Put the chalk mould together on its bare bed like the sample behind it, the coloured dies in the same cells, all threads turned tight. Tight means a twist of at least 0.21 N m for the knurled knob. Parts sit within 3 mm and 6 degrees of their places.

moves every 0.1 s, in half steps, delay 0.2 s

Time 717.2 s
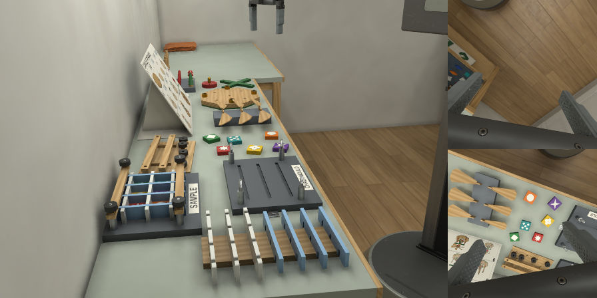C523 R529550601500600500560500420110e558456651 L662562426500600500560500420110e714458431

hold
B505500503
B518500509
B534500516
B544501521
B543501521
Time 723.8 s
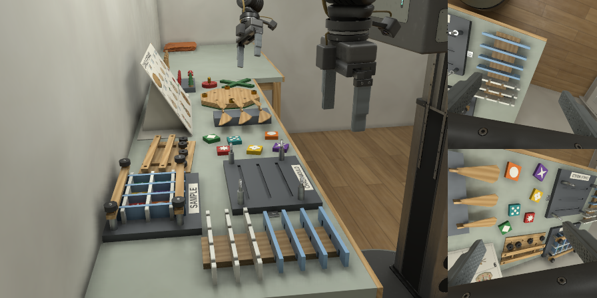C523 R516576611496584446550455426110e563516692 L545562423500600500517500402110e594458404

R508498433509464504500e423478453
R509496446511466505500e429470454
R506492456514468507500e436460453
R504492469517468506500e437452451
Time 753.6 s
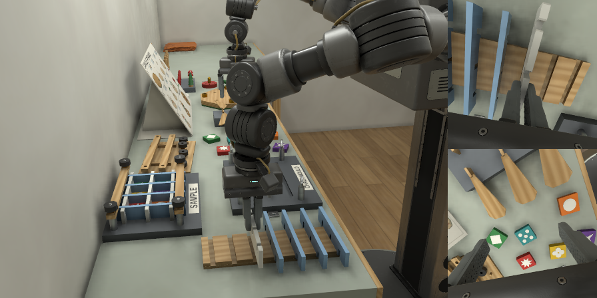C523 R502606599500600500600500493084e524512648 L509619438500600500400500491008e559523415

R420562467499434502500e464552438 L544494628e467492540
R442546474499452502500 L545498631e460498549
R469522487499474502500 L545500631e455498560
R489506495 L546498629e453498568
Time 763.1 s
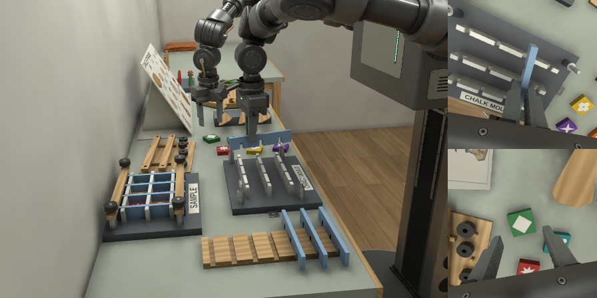C523 R482622591500600500588500548057e515522633 L512609520500600500483500599007e536513473

L499538506
hold
hold
hold
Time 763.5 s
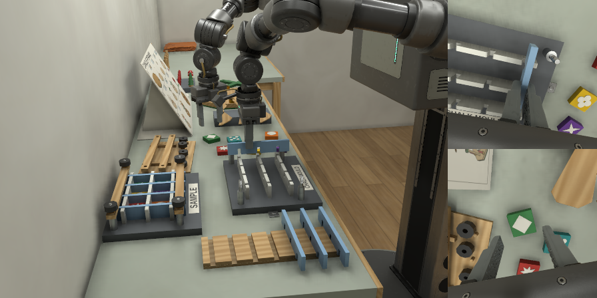C523 R482622591500600500588500548057e515522633 L511618527500600500492500600007e534519477

hold
L498502499
L499506497
L499510497
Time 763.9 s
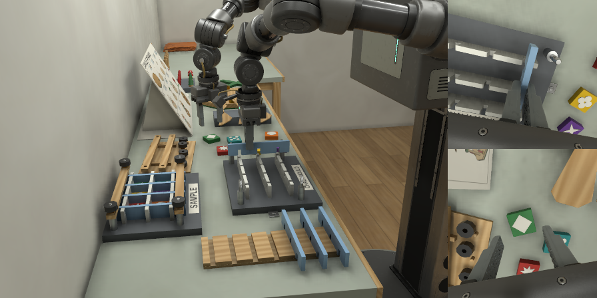C523 R482621591500600500588500548057e515522633 L511618527499600500492500600007e534519477

R500498500 L501510498
L500510500
L500510500
L500512500
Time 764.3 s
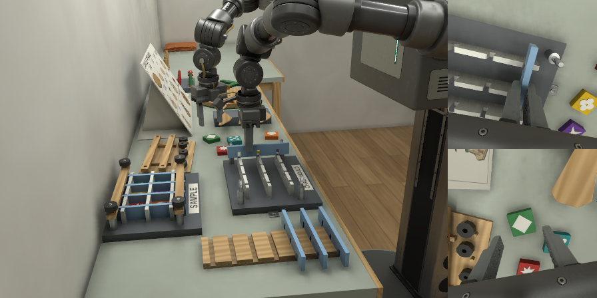C523 R482621591500600500588500548057e515522633 L511620526500600500492500600007e534521477

L500512500
L500512500
L500510500
L502510501
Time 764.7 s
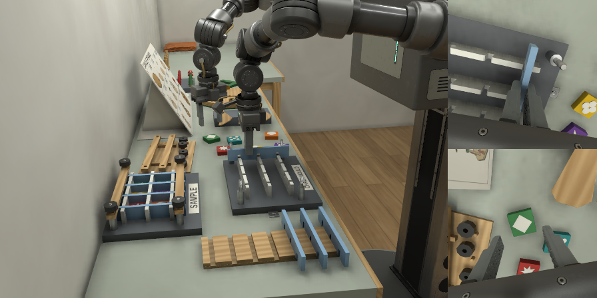C523 R482621591500600500588500548057e515522633 L511622526499600500492500600007e534522478

L500510500
L500510500
L500510500
L500512500
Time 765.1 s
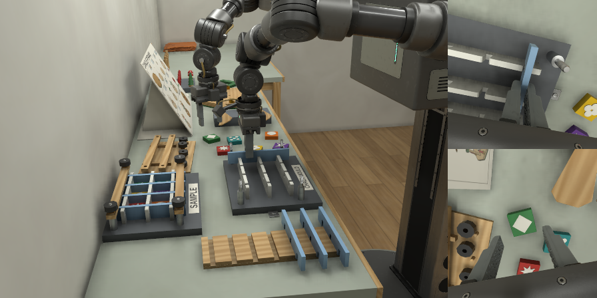C523 R482621591500600500588500548057e515522633 L511624526500600500492500600007e533524478

L500512500
L501512498
L503510499
L502508501
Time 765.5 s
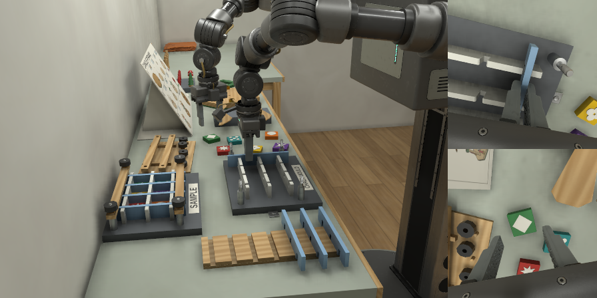C523 R482621591500600500588500548057e515522633 L511627526500600500492500600007e533526478

hold
L500502500
hold
hold
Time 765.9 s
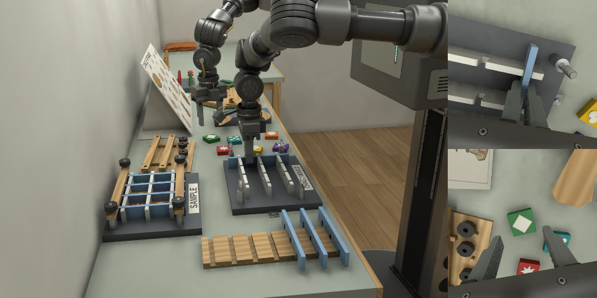C523 R482621591500600500588500548057e515522633 L511628526499600500492500600007e533527478

R500520500500498500500
R500540500
R500554500500496500500
R497552501
R500546500
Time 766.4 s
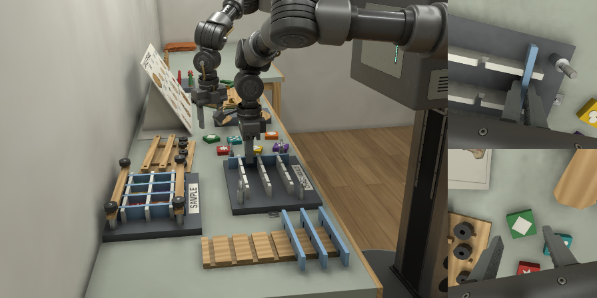C523 R482626591500600500587500549057e514526633 L511628526499600500492500600007e533527478

R500538500
R500522500
hold
hold
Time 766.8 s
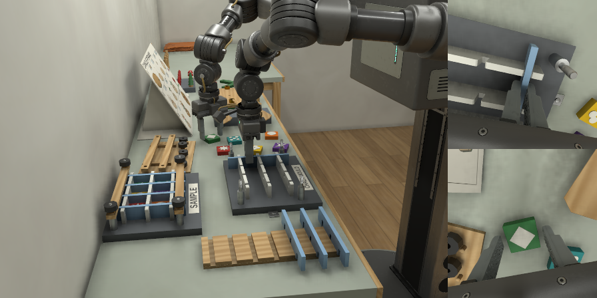C523 R482635591500600500587500550057e513531632 L511628526499600500492500600007e533526478

R501498498500500500476 L500502500500500500510
hold
hold
R500500500
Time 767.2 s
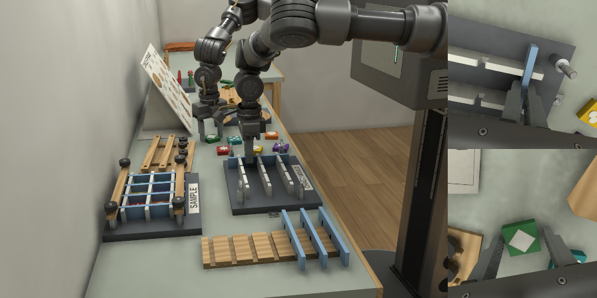C523 R482635591500600500587500550046e513531632 L511628526499600500492500600016e533527478

hold
hold
R500474500 L500476500
R501446498 L502454492500504500500
R503406495e511432505 L510450458502522501500e510448456
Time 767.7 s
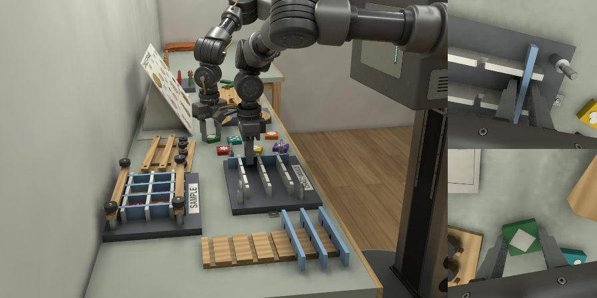C523 R482634591500600500587500550043e513531632 L511627526500600500492500600017e533526478

R508388484502496501500 L519464416500544500500
R520396445502478501500 L524480383501560498500
R538428405501458498500 L527490373501568498507
R546464378501446498500 L527496368501570498500
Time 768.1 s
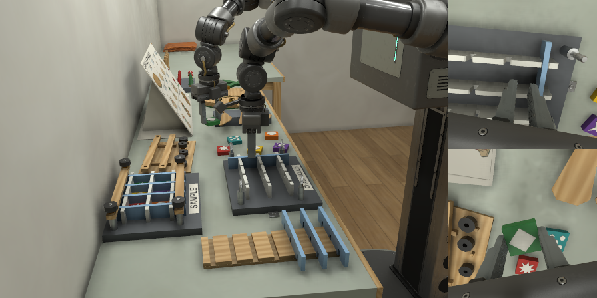C523 R484615587499600500584501554043e516517631 L514619513499600500517500598017e536516465

R550488371500444500500e489482399 L528496371500570500500
R552498367500442500500e491488391 L528496371500572500500e547492387
R552498367500444500500e497490387 L528496371500572500500e554506382
R551500369498444499500e505496386 L528496371498570499500e557514383
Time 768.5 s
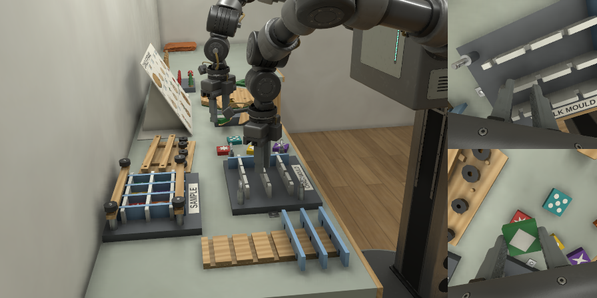C523 R493610562500600501557500582043e514512612 L519618487500600501562500579024e544512443

R551502369498444499500 L527496368498570499500e567520386
R552500367498444499500 L528496371498570499500e573526391
R552502372500444500500 L527496377500568500500e577524402
R548516383500448500500 L523498393500560500500e568516424
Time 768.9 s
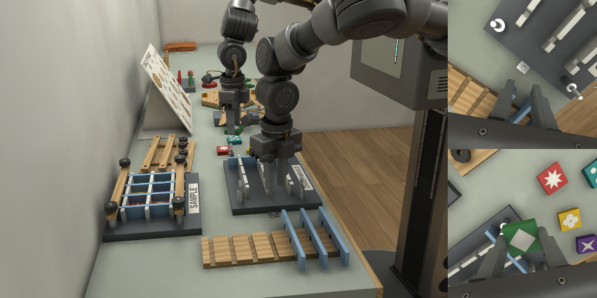C523 R504610536500600500522500598043e516511589 L524617461500600500591500541024e557516419

R538534405499458502500 L515498418498546499500e550512449
R522550442497474501500 L509498455498526499500e526510475
R508554475 Le510506489
R502538496
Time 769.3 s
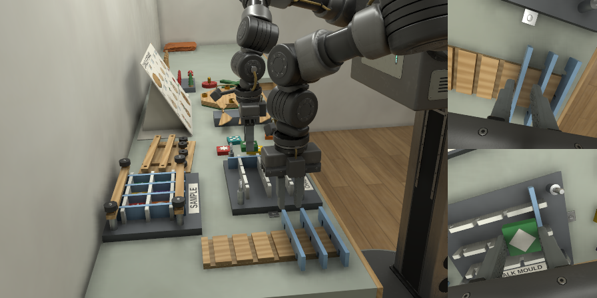C523 R512616516500600501492499600043e521516570 L528617444500600501599500510024e568519408

hold
hold
hold
hold
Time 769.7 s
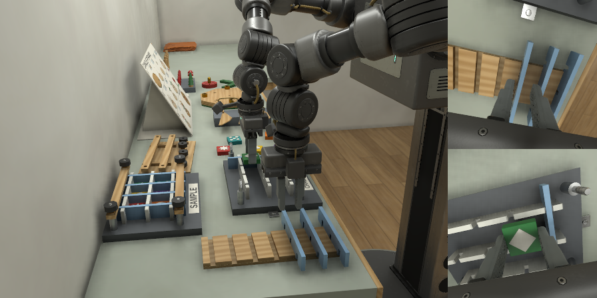C523 R512621515500600500492500600043e520519569 L528617444500600500600500510024e568519407

R499502502
R497506501
R498510499
R500512500
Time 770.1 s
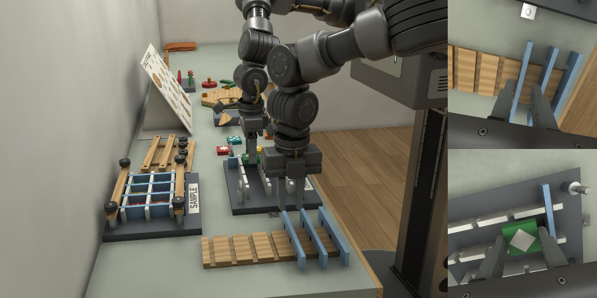C523 R512621515500600500492500600043e520520568 L528617444500600500600500510024e568519407

R502512501
R500512500
R500510500
R500510500
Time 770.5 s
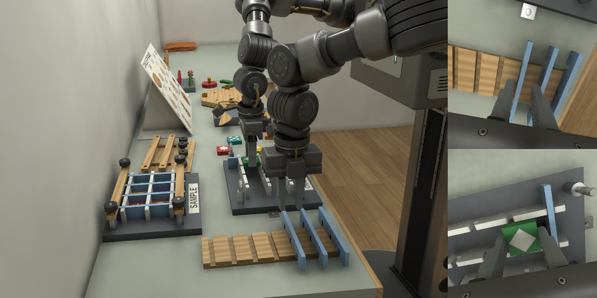C523 R512624515500600500492500600043e520521568 L528617444500600500600500510024e568519407

R500510500
R500512500
R500512500
R502512501
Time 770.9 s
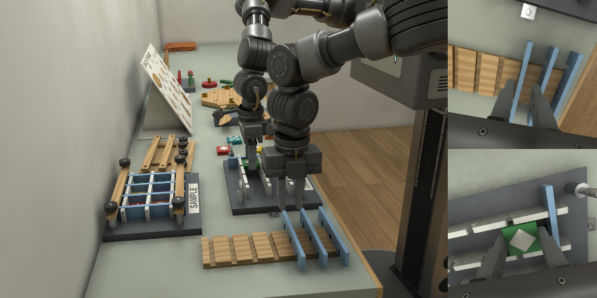C523 R511626515500600500492500600043e520523568 L528617444500600500600500510024e568519407

R502510501
R500510500
R500510500
R500510500
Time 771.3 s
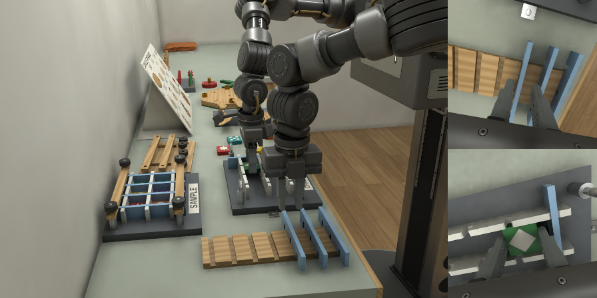C523 R512628515500600500492500600043e520525567 L528617444500600500600500510024e568519407

R500510500e496518505
R499512502e495522506
Re496520505
R499504502
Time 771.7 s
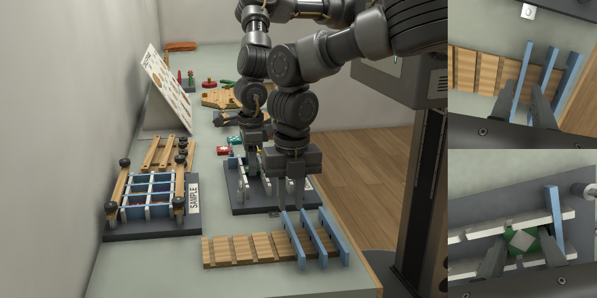C523 R512631515500600500492500600043e519528568 L528617444500600500600500510024e568519407

R501502498500500500500
hold
hold
R500502500500500500510
